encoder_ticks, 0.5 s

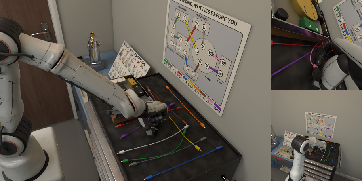R joints 16 8 125 62 29 -132, 609 -67 0, 26 -23 -94, 73 68 3, 4, tips 25 48 154, 25 84 156, 9 64 89, -14 61 80, -31 59 72. Torso joints 527. Base. Camera 238 -651 740, 34 72 -60, 91 -42 0
2230,2141,3472,2756,2377,541,4,25,48,154,25,84,156,9,64,89,-14,61,80,-31,59,72,527,0,0,2048

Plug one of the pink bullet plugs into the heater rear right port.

2232,2122,3466,2704,2390,589,13,25,42,155,24,89,157,9,61,101,-14,59,87,-31,57,79,527,0,0,2048
